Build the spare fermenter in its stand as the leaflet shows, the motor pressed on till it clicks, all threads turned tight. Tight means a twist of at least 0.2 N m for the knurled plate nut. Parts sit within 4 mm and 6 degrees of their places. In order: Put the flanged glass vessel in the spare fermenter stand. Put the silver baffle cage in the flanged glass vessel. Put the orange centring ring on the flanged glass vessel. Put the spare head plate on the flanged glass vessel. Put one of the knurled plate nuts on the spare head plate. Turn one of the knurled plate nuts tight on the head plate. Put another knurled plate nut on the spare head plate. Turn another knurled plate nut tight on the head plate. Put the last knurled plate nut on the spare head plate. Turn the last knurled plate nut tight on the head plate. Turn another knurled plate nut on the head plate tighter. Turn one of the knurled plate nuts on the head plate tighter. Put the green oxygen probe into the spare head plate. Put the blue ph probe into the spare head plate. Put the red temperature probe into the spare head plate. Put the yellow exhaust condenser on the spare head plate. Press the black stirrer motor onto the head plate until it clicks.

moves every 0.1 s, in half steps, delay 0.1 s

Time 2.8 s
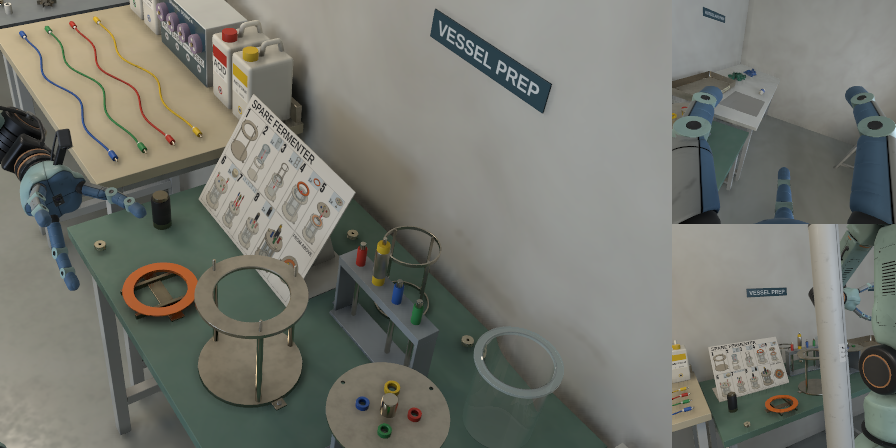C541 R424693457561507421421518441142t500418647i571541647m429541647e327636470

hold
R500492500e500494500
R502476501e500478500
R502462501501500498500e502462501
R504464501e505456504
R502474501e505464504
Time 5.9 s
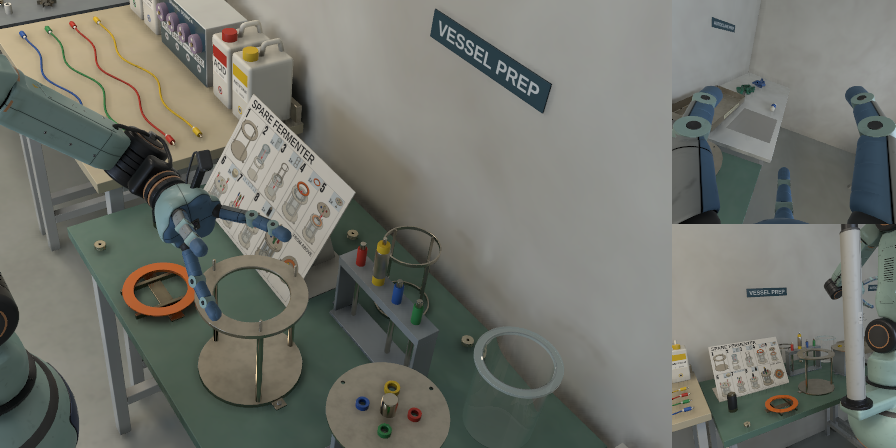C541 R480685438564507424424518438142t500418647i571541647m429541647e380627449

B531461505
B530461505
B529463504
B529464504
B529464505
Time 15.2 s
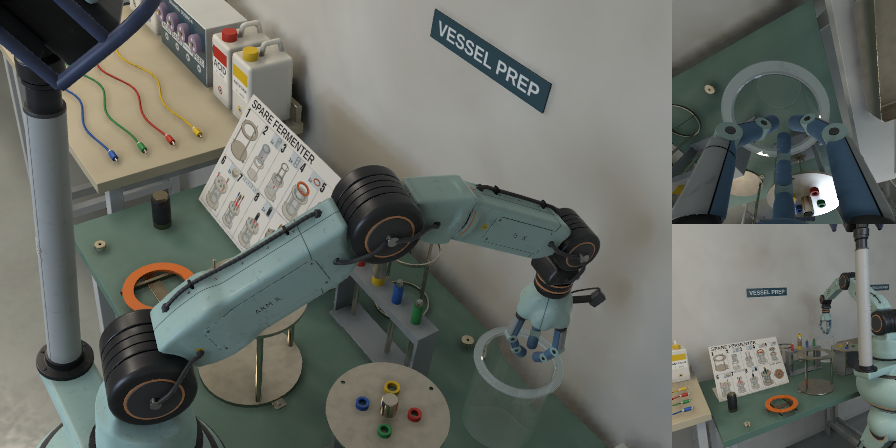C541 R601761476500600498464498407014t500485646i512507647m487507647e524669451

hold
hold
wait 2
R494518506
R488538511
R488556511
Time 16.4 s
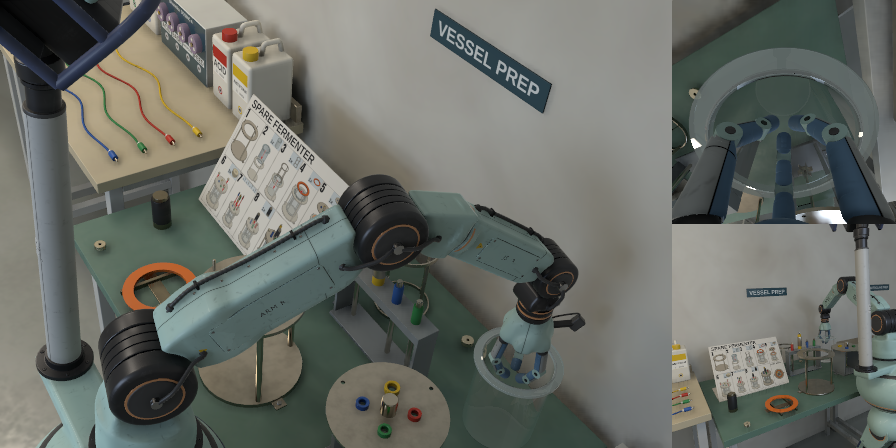C541 R598780479500600498464498407014t500485646i512507647m487507647e527675454

R500522500
R500506500
hold
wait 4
Rt500488500i511506500m490506500
Rt500483500i515509500m485509500
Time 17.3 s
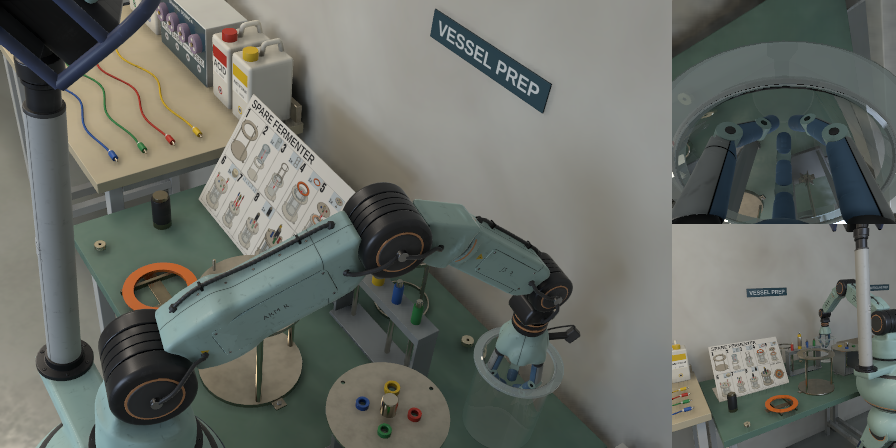C541 R598786479500600498464498407014t500485646i512507647m487507647e529678455

hold
Rt500491500
Rt500492500i506503500m493505500
Rt500491500i508504500m491506500
Rt500490501i509505501m489508501
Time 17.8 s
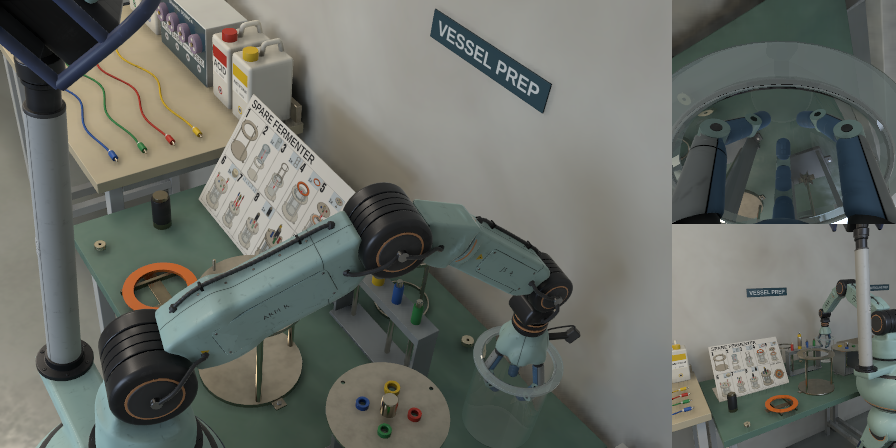C541 R598786479500600498464498407034t500474646i521512646m479511646e529678455

Rt500488501i511506501m488509501
Rt500487501i512507501m486511501
Rt500487501i513508500m485512501
Rt500486501i514509500m483513501
Rt500484501i516510501m482514501
Rt500484501i518511501m480515501
Rt500483501i520512501m479516501
Rt500482501i521513501m477517501
Rt500482500i522513501m476518500
Rt500481500i523514501m475519500
Rt500481499i524515500m474520499
Rt500480499i525515499m473521498
Rt500479499i526516499m472522498
Rt500477500i527517499m470523498
Rt500475500i529518498m469524498
Rt500474500i530518498m469525498
Rt500474500i531519498
Ri532520498
Rt500473500
Rm468525498
hold
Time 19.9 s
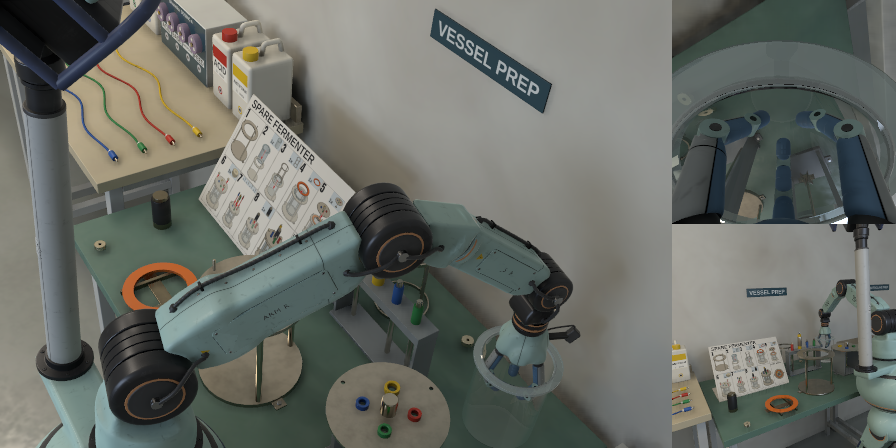C541 R599786479500600498464498407034t500473646i521512646m479511646e529678455

Rm468526498
Rt500475499
Ri532521498m468526498
hold
Rm469526498
Ri532521498
hold
hold
Ri532521498
Rm470526497
hold
Rm471526497
hold
Ri531521497
hold
Ri530521498
Ri530521498
hold
hold
hold
Ri529521497
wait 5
Ri530522498
hold
R500484500
R500464500
R498434499500498500500t500473500m471527498
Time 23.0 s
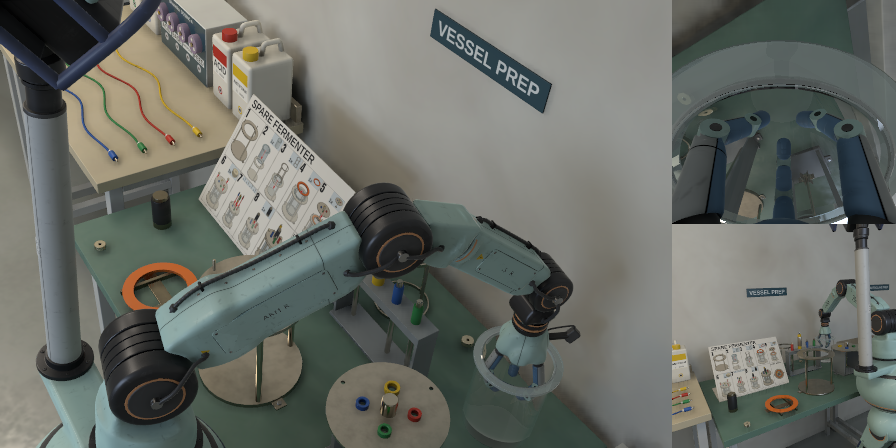C541 R598785479499600497464497407034t500473646i522512646m480511646e529678455

R494412498500492500500i530523498
R491398497500472500500
R485392495500446500500t500474499
R475396491500430500500
R466404488500422500500t500475499
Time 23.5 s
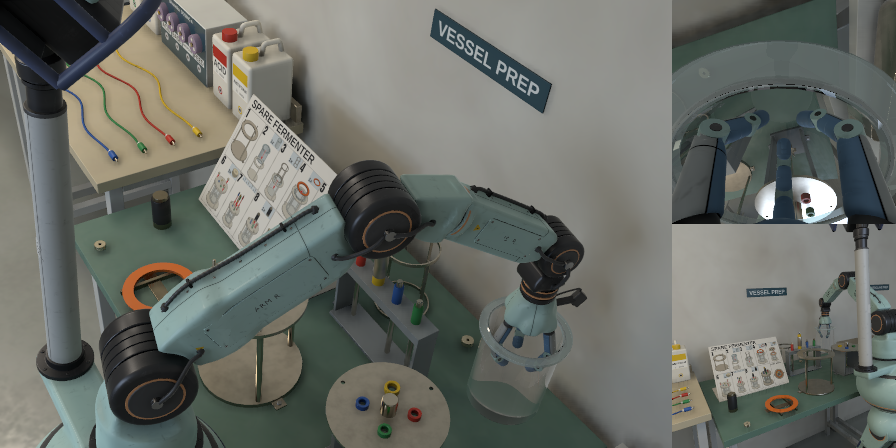C541 R597763478500600498486498401035t500472647i522512646m479512646e522666452

R455416484499420502500
R445434483497422501500
R438448485497420501500
R434458488499420502500m472526497
R433468491499420502500
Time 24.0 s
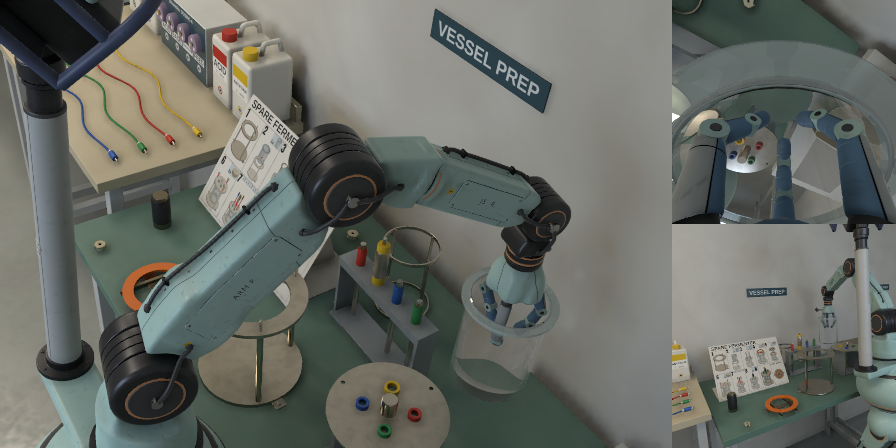C541 R584744474500600498558498419035t500473646i522512646m479512646e508650448

R432474493499420502500
R432476495499420502500i529523498
R433478498499420502500m471527498
R436480501497422501500i529523497
R435480503497420501500i528523497
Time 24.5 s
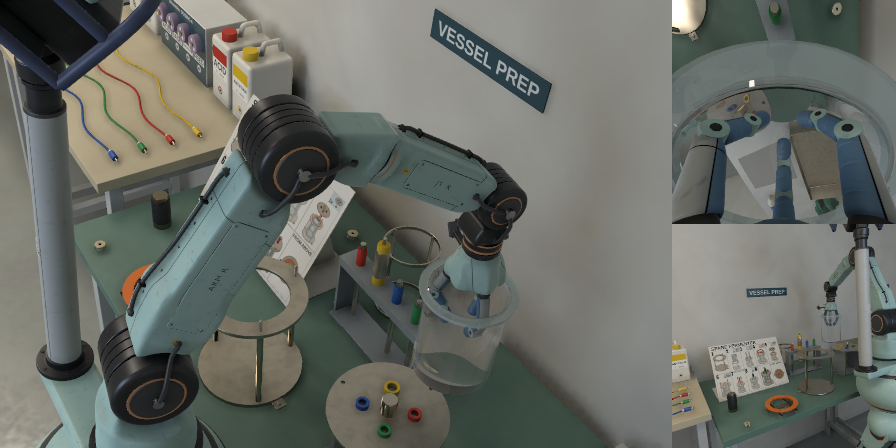C541 R566738472500600498599500483034t500473646i522513646m480511645e492639444

R437480505499422502500
R439482506499422504500
R438482508499420504500
R440480509499422502500t500475499m470528498
R441480511499422502500
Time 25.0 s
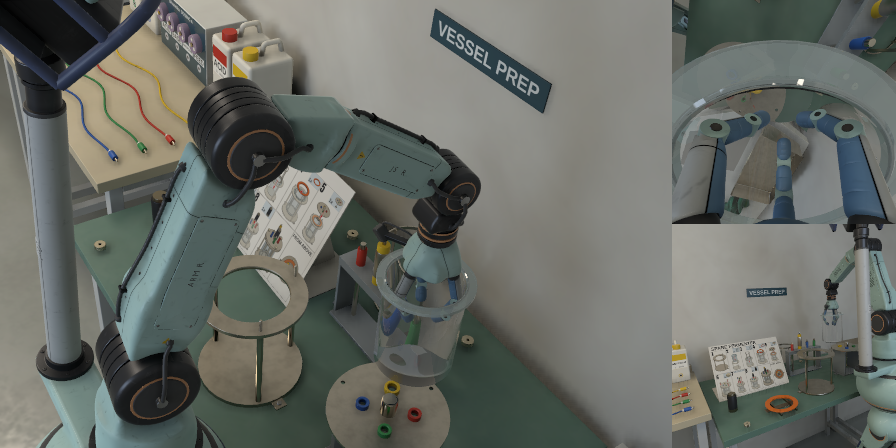C541 R548734473500600498582501557034t500473646i521512646m480511645e479632440

R441480511499420502500
R440480513499420502500
R438480514499420502500t500473500
R440480515499422502500i530524498
R440480515499422502500
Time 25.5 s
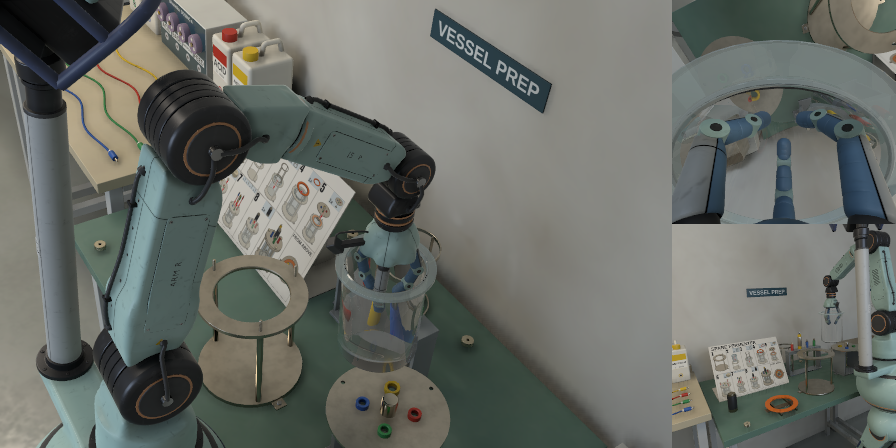C541 R532730477500600498518502598034t500474646i522512646m479512646e466629435

R439480517499422502500
R438480521499420502500t500473500
R439480523499422502500
R438480525499422502500
R436480526499420502500
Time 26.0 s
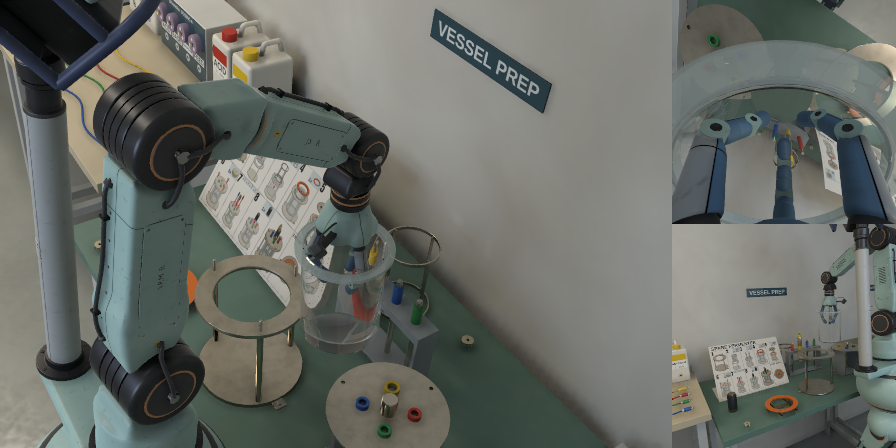C541 R515726482500600498445502583035t500473646i522513646m480512646e457627429

R433478529499420502500
R433478534499422502500
R431480540499422502500i529524497m471527497
R429482545501422503500
R427484553501420503500
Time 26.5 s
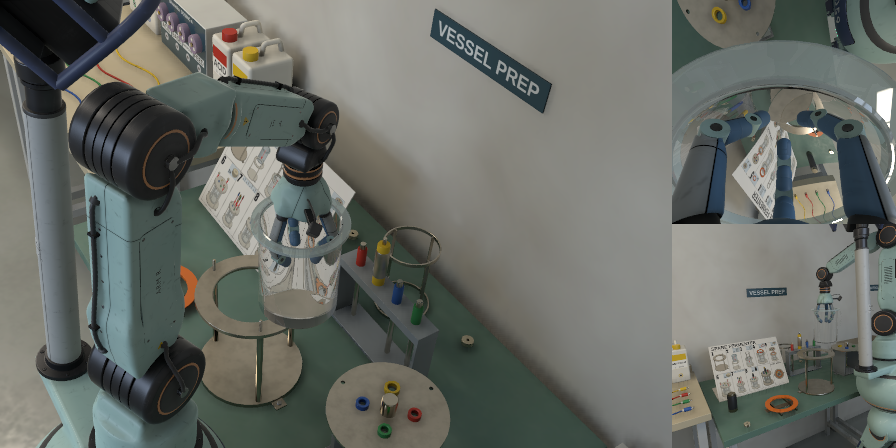C541 R497722490500600497402501521035t500473646i522513646m480512646e453627424

R430502556499424502500m471527498
R435524560499430502500t500474499i529524498
R454538546501448503500
R482540521501472503500
R497526503502488501500
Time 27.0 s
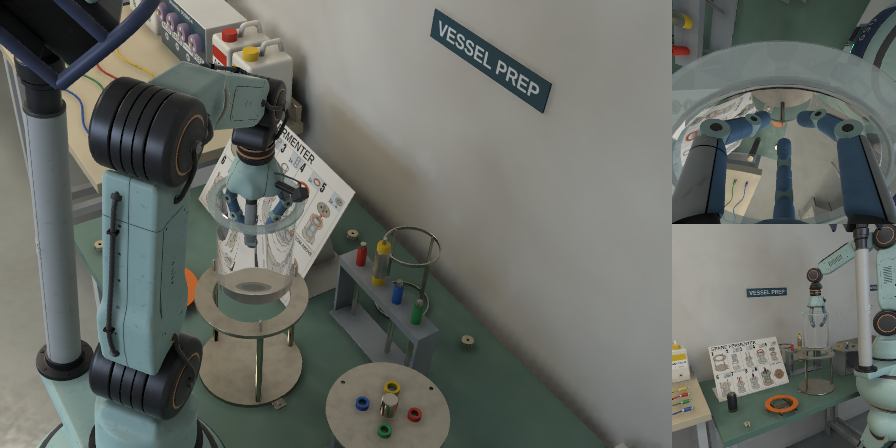C541 R479727504500600497411499455035t500474646i522513646m480512646e457627430

R501508498
hold
Ri528523497
Rt500472500m471526497
hold
hold
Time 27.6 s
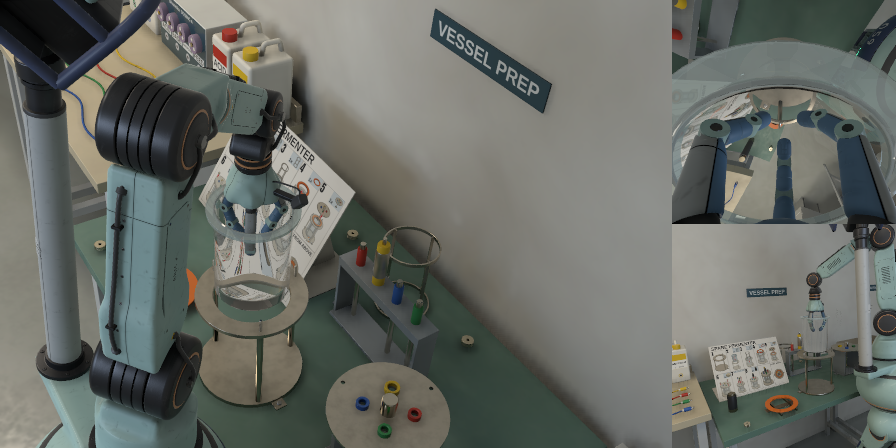C541 R479731504500600498413499450034t500474646i522513646m480512645e458627432

hold
Rm470526498
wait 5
Rm470526498
hold
hold
Rm470526498
hold
hold
hold
R500506500
R501516498
R501520498
R500518500t500474499m471525497
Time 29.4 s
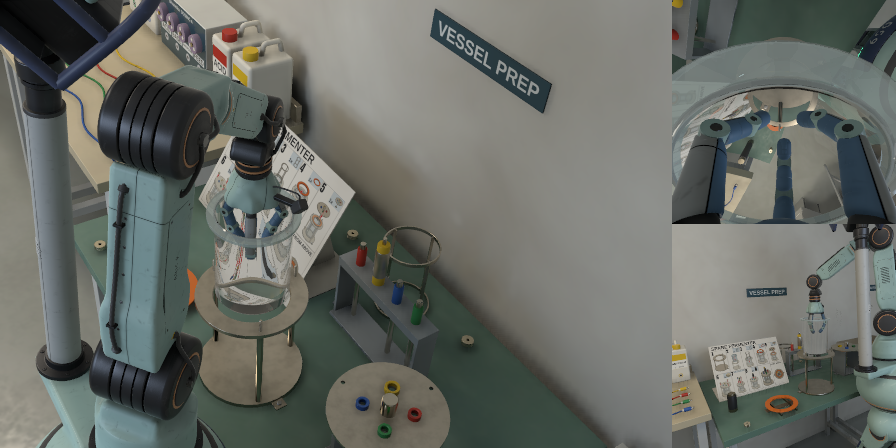C541 R479734504500600498413499450035t500473646i522513646m479512646e458627433

R500516500
R500512500
R498506499
hold
R500494500t500472500
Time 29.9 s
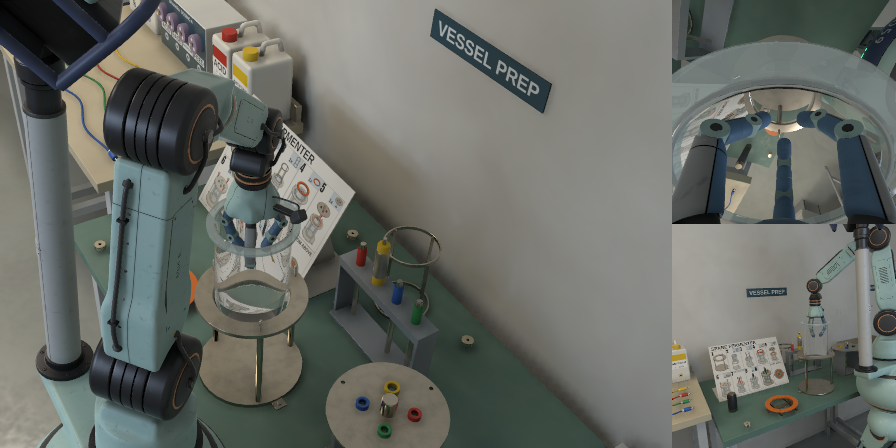C541 R479738504500600498413499450034t500474646i522513646m480512645e459628436

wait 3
Rm469525498
hold
hold
Ri529524498
hold
R500496500
R500508500
R500526500
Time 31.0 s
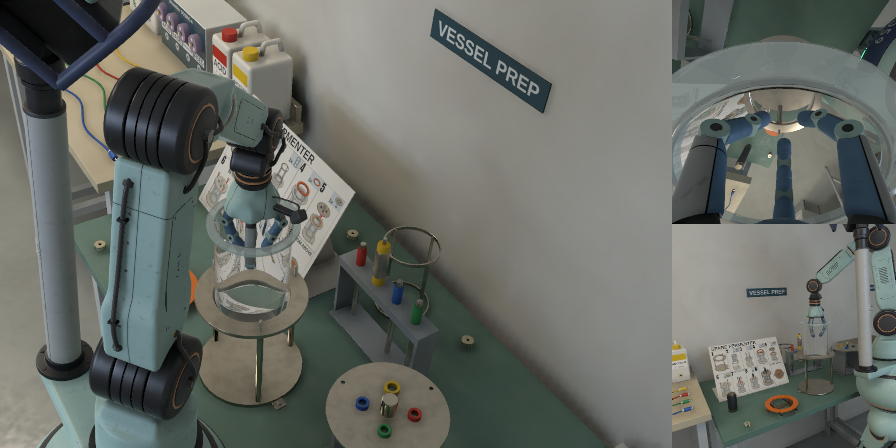C541 R479738504500600498413499450035t500474646i523513646m480512646e459628436

R500548500i528523497
R500564500
R502572501
R500576500i528523497
R500576500
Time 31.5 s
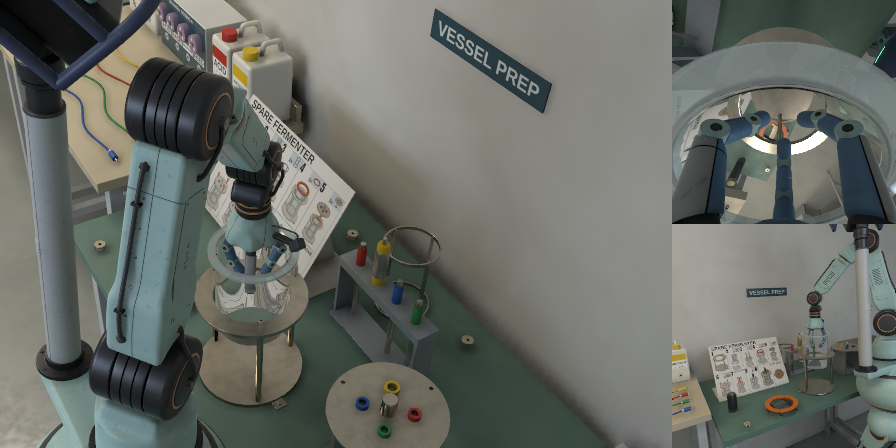C541 R479756504500600498413499450034t500474646i522513646m480512646e462630446

R500574500
R500564500
R500556500m469525498
R500540500
R501524498
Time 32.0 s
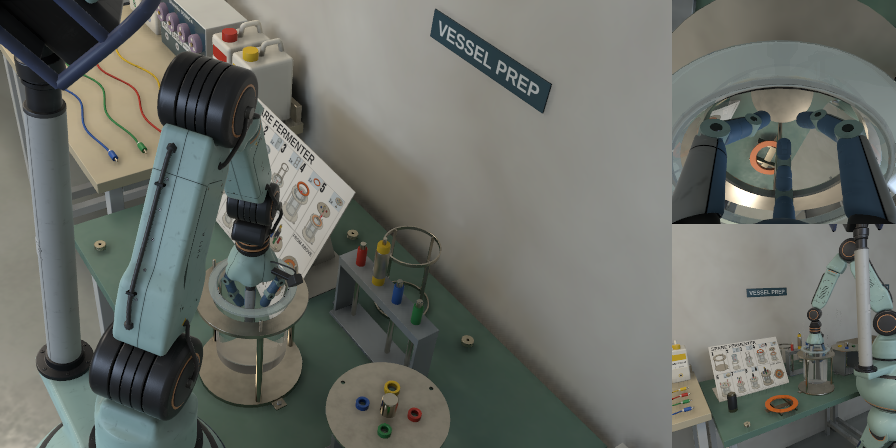C541 R479776504500600498414499450034t500474646i521513645m480512646e468637463

R501516498i530523498m469525498
R498514499
R498508499i530523498
Rt500473499
Ri530522498
Rm470524497
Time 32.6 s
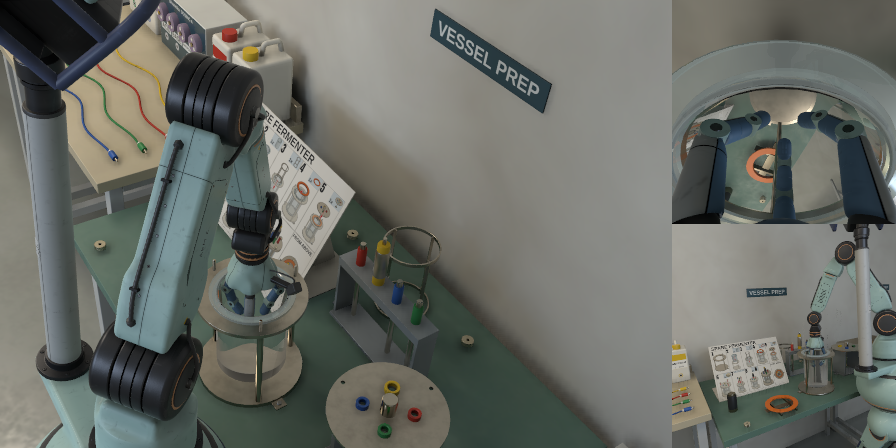C541 R479779504500600497413498450035t500474646i522514646m479513646e470639468

Ri531521497
Ri530521497
Ri530520498m469524498
Rt500472500i531520498
Rt500497502i505503502m495505503
Rt500507501i493495501m505497501
Rt500511500i491493500m507495500
R500504500t500512499i490492499m506495499
Rt500506500m506496499
Rt500511495i485491492m515491492
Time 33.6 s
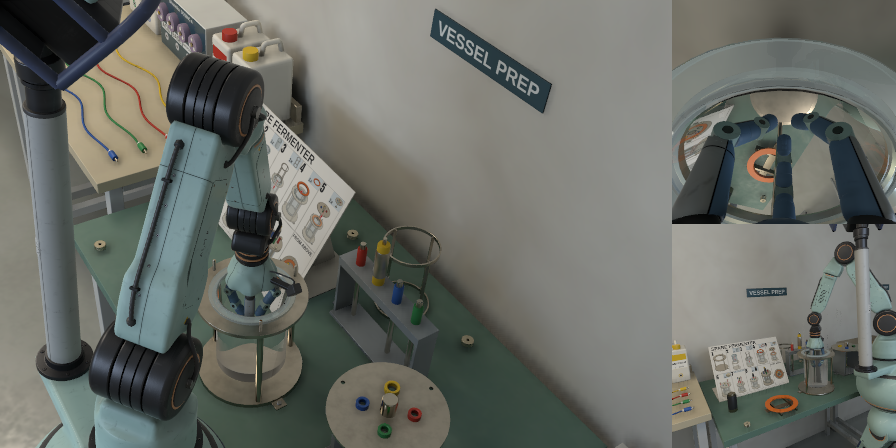C541 R479780504500600498413499450018t500484646i515508647m485509647e470640468

Rt500501500i498499500m501499500
Ri501501501m499500501
R500494500
R500478500
R500460500
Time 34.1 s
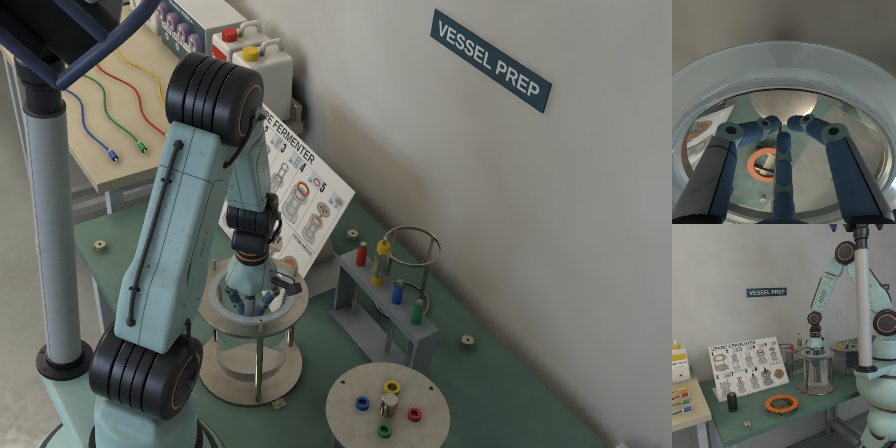C541 R479779504500600498413499450012t500486646i512507646m488507646e470639468

R500438500
R500422500
R498420499
R498426499
R500444500
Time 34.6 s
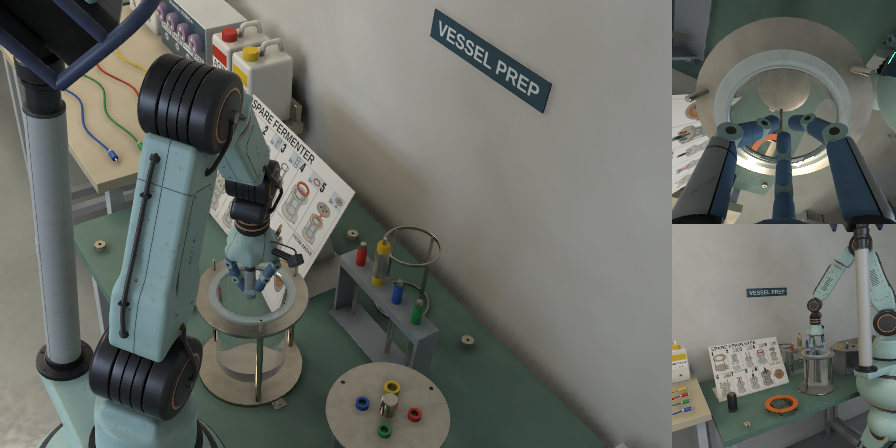C541 R479760504500600498413499450013t500486646i512507647m488507646e465632453

R502464501
R500484500
R500496500
hold
hold
hold
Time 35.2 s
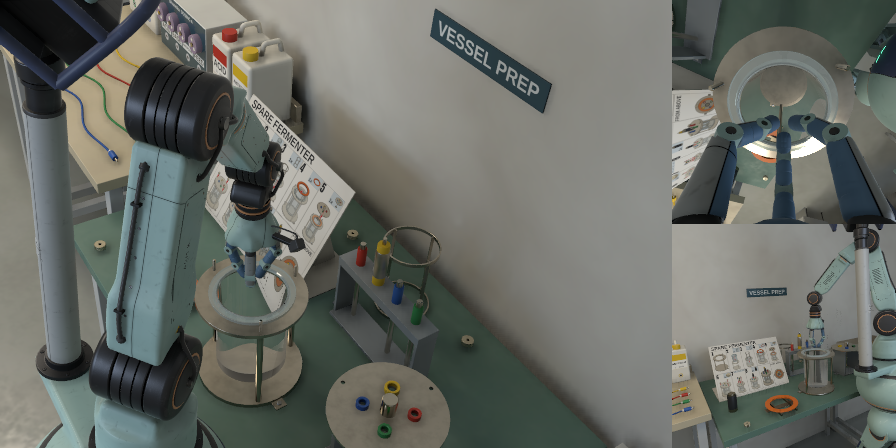C541 R479754504500600498413499450013t500486646i512507647m488507646e462630446

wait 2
R502476501503500499500
R507452505507502498500
R528442516515504493500
R555444530525506488500
R571460540531508485500
